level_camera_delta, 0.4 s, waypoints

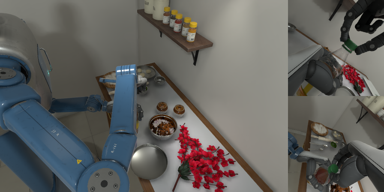R -64 679 725, 1 100 -1, 15 1 99, 27, tips 21 44 176, 33 93 178, 8 89 177, -14 58 85, -30 57 77. L -38 807 693, 68 27 -68, -71 2 -70, 27, tips 26 -45 171, 30 -100 175, 6 -88 175, -17 -99 172, -40 -119 156. Camera 958, 0 67 74, 100 0 0

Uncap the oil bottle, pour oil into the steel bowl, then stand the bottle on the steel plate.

R501499499501439502486t502521494i499489497m501491497r499501496l500501496 L500510501497501502486t501465487i499517497m500510496r500505499l500501500
